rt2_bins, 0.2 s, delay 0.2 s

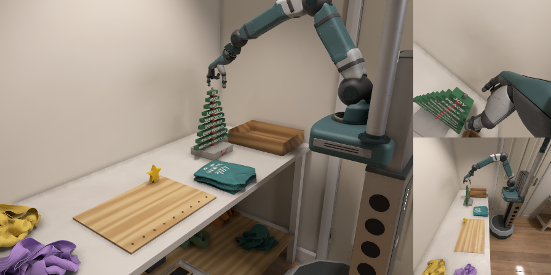R 673 -1 1082, -2 1 -100, 100 -3 -2, 49, tips 15 4 125, 15 93 126, 6 43 74. Base. Camera -277 1249 1371, 59 -73 -33, -78 -63 0

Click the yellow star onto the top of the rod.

0 129 159 134 131 127 134 189 128 133 129 128 121 129 128 128 128 128 128 128
